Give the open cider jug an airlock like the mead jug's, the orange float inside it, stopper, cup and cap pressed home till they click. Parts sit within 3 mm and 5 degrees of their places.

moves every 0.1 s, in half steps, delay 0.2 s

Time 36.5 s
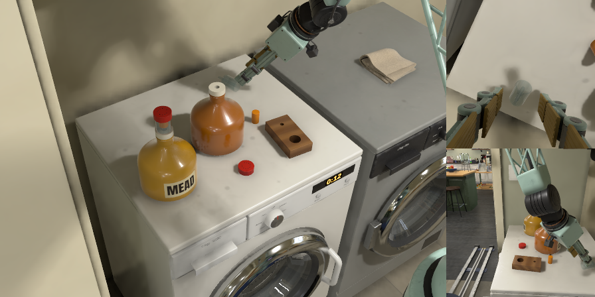C544 R516737574449580531450502414062e575565494

R480520507497518498500
R487514507498510499500
R495504504
hold
hold
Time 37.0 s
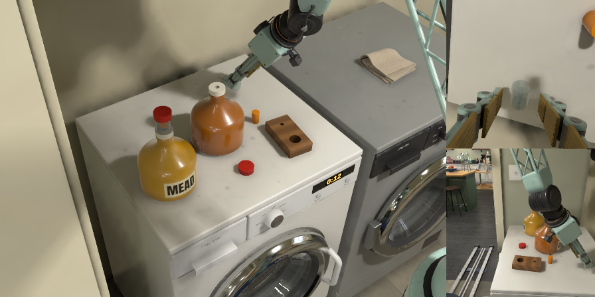C544 R511741575456582537435500424062e568567493

R492512507500498500500
R486524512
R482534517500498500500
R485532513
R486524512502498501500
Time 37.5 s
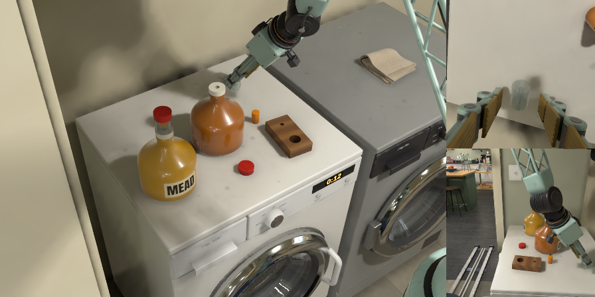C544 R509744577456582536436500423062e567571495

R488520509502498501460
R494512505502500501460
R498504503500500500460
R499500502500500500460
R500498500500500500460
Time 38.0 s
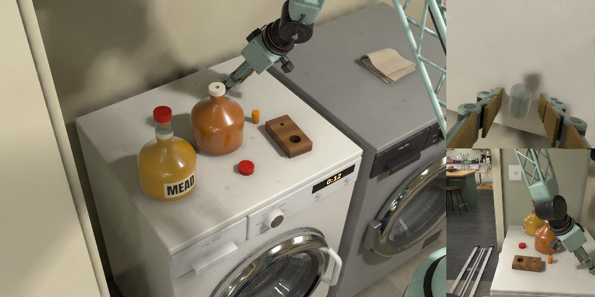C544 R506749579455582536437500422056e565575498

R500500500500500500464
R500500500
hold
hold
R502480497501496498500
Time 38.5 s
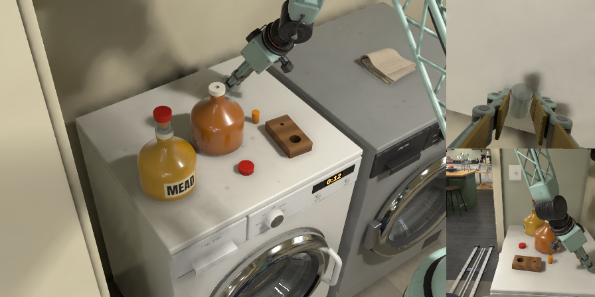C544 R506749579455582536437500422035e565575498

R504460491504492495500
R512442481504484491500
R514444475504478488500
R515444471504474485500
R515446471505472486500
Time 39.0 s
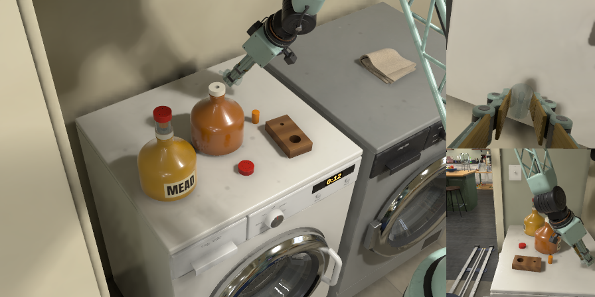C544 R508739576456583534445506416035e568567492

R513452470505472486500
R513454470504472488500
R511456468503474487500
R511456468504474485500
R511456468504474485500
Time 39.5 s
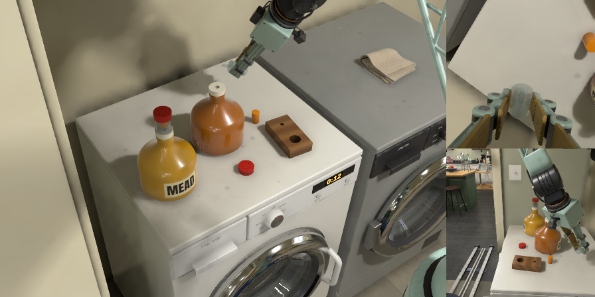C544 R511726569458586529468516407035e572556482

R511456468504472485500
R510456467502472484500
R509456464502472484500
R508452463503474482500
R506452462502474481500
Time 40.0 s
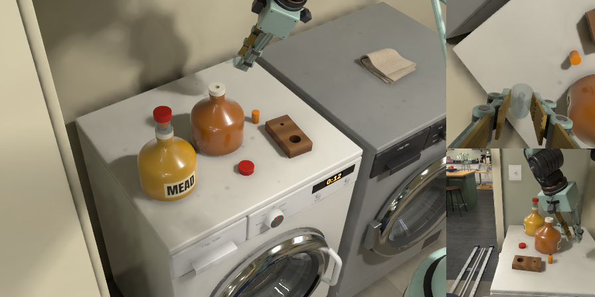C544 R514714561463590524494523403035e575547472

R502450461501472478500
R500450460501472478500
R496450456500474477500
R493448457501478476500
R488450456502478471500
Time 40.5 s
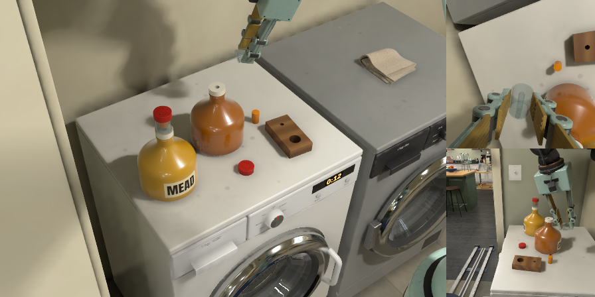C544 R514701551473594519521525405035e574538459

R485450453503480467500
R478456453504482465500
R475458453505484464500
R473466457506488462500
R470474460509490459500
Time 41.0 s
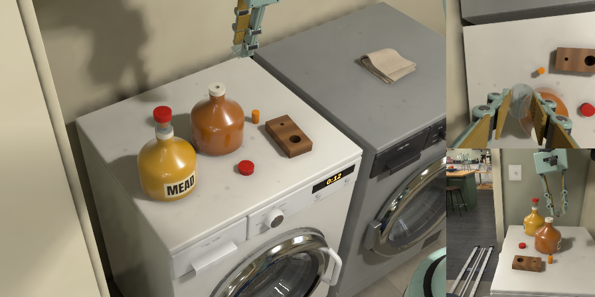C544 R510689539495598520543520412035e568533446

R469482464512492458500
R470488467513492460500
R472496471515492461500
R472502474516492462500
R472506474516494462500
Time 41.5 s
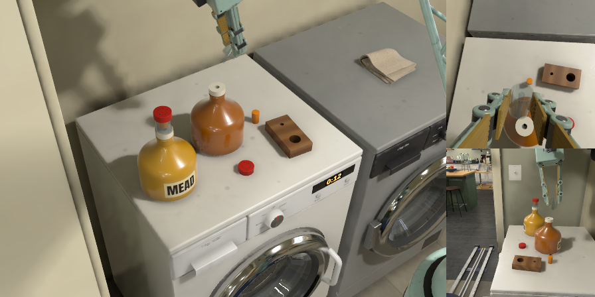C544 R503684530525592530555512417035e551536439

R473508477518494463500
R473514479519494462500
R473518479519494462500
R473526479519494462500
R476530482518496463500
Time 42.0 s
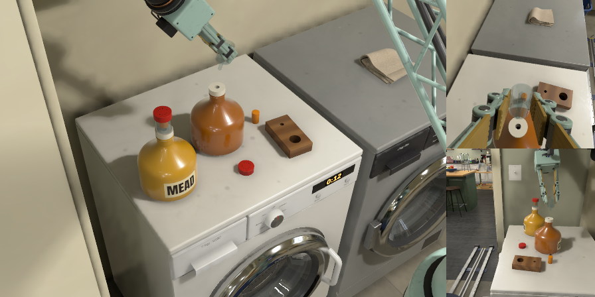C544 R497686524549575544562505422035e530547436

R480534487515496471500
R487534490511498478500
R495524494
R497512498502498497500
hold
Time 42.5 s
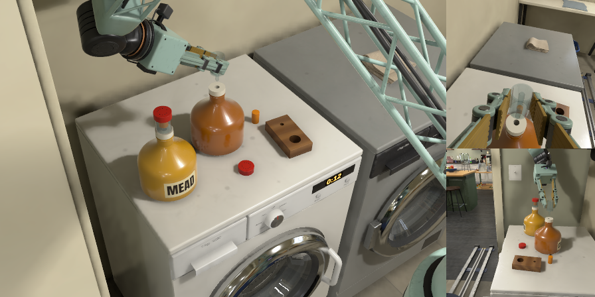C544 R492693521562557553565500424035e512561436

hold
R502508501
R502514501
R500518500
R501518498499500502500
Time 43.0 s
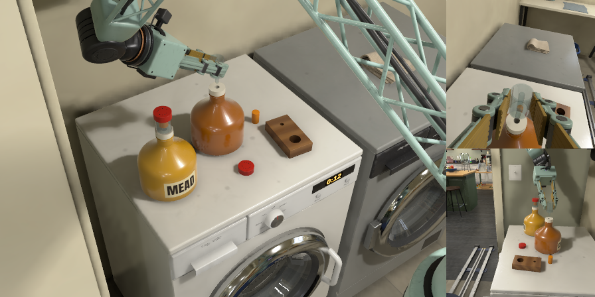C544 R492695521562558554565500424035e512561436

R501520498
R500520500
R498520499
R500518500
R500516500
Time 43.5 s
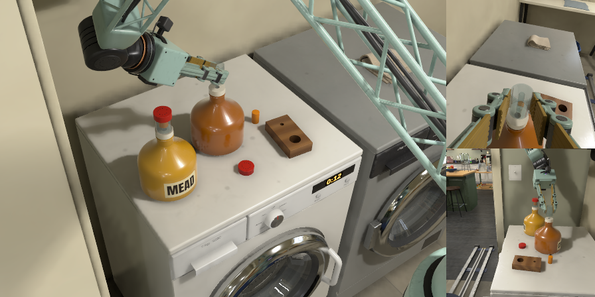C544 R492700521562558554565500424035e510564437

R500516500
R500514500
R502514501
R502514501
R502518501
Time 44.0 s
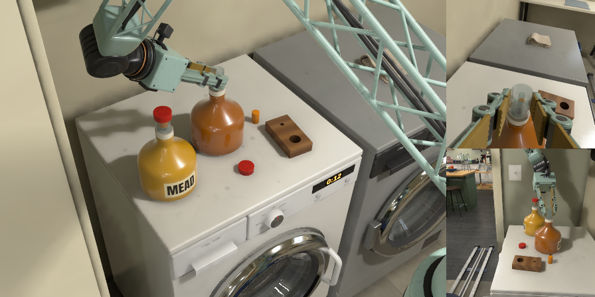C544 R492703521562558554565500424035e508565438

hold
hold
R502512501
R502506501
R500502500
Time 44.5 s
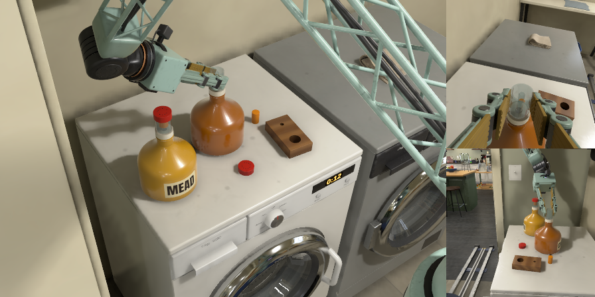C544 R492703521562557554566500424035e508566438

R500498500
R498496499
hold
hold
R498498499500500500510
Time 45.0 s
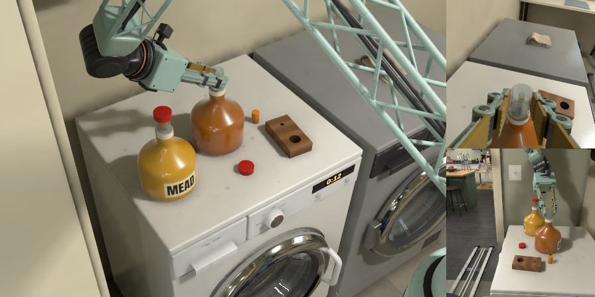C544 R492703521561558553566500424035e509565438

R498500499500500500517
hold
hold
hold
R501498498500500500510
R495478494500502503500
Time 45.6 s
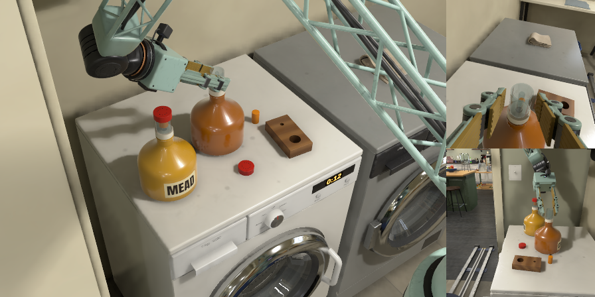C544 R492703521561558553566500424052e508565438

R487456487500504507500
R487436487497508518500
R496430492494514528500
R513438500492518534500
R525452504491520536486
